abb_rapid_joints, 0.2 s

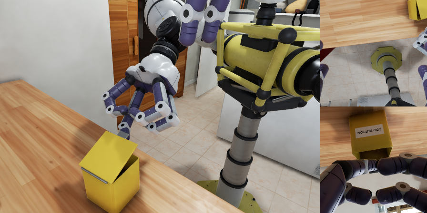R joints 121 -4 -108 90 75 -39 -14, 712 357 1065, 52 57 -64, -65 75 14, 0, tips 0 0 234, 29 18 173, -29 18 174, -29 -18 174. L joints -8 136 29 89 -43 103 -42, 538 563 1324, 0 0 -100, 47 -88 0, 202, tips 29 117 235, 29 -117 234, -29 -117 234, -29 117 234. Torso joints 538. Camera 745 774 1355, -25 -86 -45, -97 26 4
T_ROB_R: MoveAbsJ [120.5,-4.0,-107.6,90.2,74.7,-39.1,-14.3], vmax, fine, tool0;
T_ROB_R: g_MoveTo 0.0;
T_ROB_R: Set_thumb [0.2,0.1,234.5];
T_ROB_R: Set_index [29.5,18.2,173.0];
T_ROB_R: Set_middle [-29.5,17.6,173.7];
T_ROB_R: Set_ring [-29.5,-17.6,173.6];
T_ROB_L: MoveAbsJ [-8.0,136.1,29.4,88.8,-43.3,103.3,-41.9], vmax, fine, tool0;
T_ROB_L: g_MoveTo 201.7;
T_ROB_L: Set_thumb [29.5,116.9,234.5];
T_ROB_L: Set_index [29.5,-116.9,234.5];
T_ROB_L: Set_middle [-29.5,-116.9,234.5];
T_ROB_L: Set_ring [-29.5,116.9,234.5];
Set_torso [537.6];

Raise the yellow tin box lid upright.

T_ROB_R: MoveAbsJ [121.0,-5.2,-106.3,86.1,79.4,-39.6,-19.4], vmax, fine, tool0;
T_ROB_R: Set_thumb [0.3,0.3,234.2];
T_ROB_R: Set_index [29.5,18.8,173.6];
T_ROB_R: Set_middle [-29.5,17.8,173.6];
T_ROB_R: Set_ring [-29.5,-17.7,173.5];
T_ROB_L: MoveAbsJ [-8.0,136.0,29.4,88.8,-43.3,103.3,-41.9], vmax, fine, tool0;
